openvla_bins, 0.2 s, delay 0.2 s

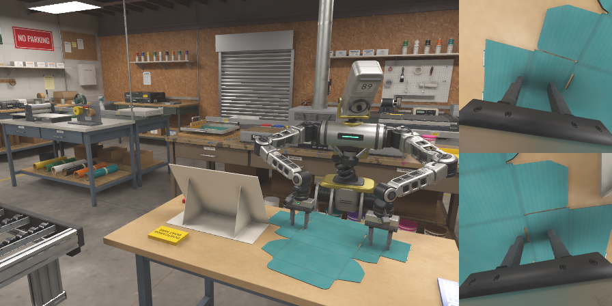R 302 309 1387, 0 97 23, -85 -12 52, 49. L 570 348 1220, -1 98 22, -85 -12 52, 50. Base. Camera 638, 0 -97 -23

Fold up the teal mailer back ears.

134 131 116 128 116 125 116 140 128 128 127 117 125 116 128 128 128
